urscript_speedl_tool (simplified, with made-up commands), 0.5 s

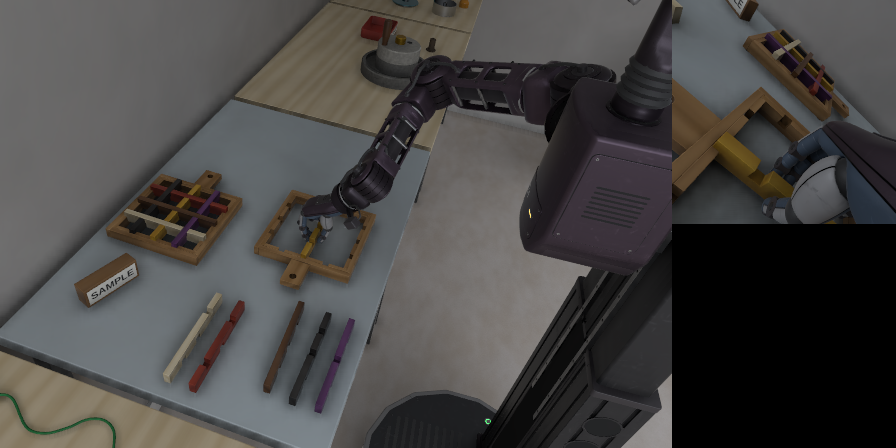R 34 778 816, -1 100 1, -94 -1 34, 12, tips 12 26 105, 20 50 106, 5 50 105, -9 34 50, -17 31 49. Base. Camera 1653, 7 67 74, 99 -10 0

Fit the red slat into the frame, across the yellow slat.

speedl(in_tool([0.058, 0.027, -0.078, -0.03, -0.07, -0.04]), a=5)
rq_move(177)
set_thumb([0.002, -0.006, 0.000])
set_index([0.000, 0.013, 0.000])
set_middle([0.000, 0.011, 0.000])
set_ring([0.000, 0.000, 0.010])
set_little([-0.001, 0.001, 0.002])
set_base([0.000, 0.000, 0.000])
